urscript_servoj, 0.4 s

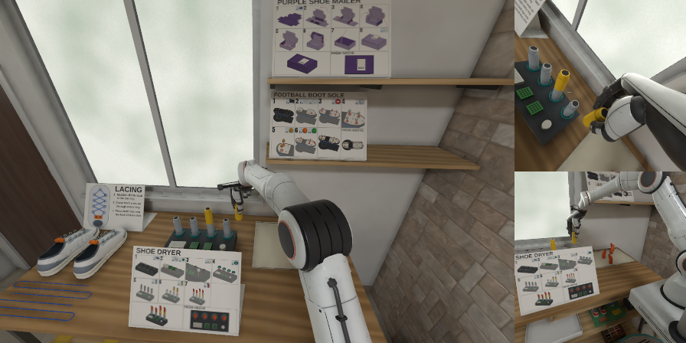R joints -22 34 72 -9 43 -14, 760 315 271, -2 0 -100, 91 41 -2, 27, tips 21 41 176, 34 89 178, 9 91 178, -15 60 80, -31 59 73. Torso joints 538. Base. Camera 34 165 853, 88 7 -46, 8 -100 0
servoj([-0.3869, 0.6012, 1.2645, -0.1556, 0.7490, -0.2453])
rq_move(204)
set_thumb([0.021, 0.041, 0.176])
set_index([0.034, 0.089, 0.178])
set_middle([0.009, 0.091, 0.178])
set_ring([-0.015, 0.060, 0.080])
set_little([-0.031, 0.059, 0.073])
set_torso([0.538])
set_base([0.000, 0.000, 0.0000])

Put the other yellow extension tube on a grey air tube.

servoj([-0.4772, 0.7341, 1.0731, -0.2524, 0.8055, -0.1247])
rq_move(232)
set_thumb([0.022, 0.055, 0.173])
set_index([0.033, 0.082, 0.176])
set_middle([0.009, 0.084, 0.175])
set_ring([-0.014, 0.060, 0.080])
set_little([-0.030, 0.059, 0.073])
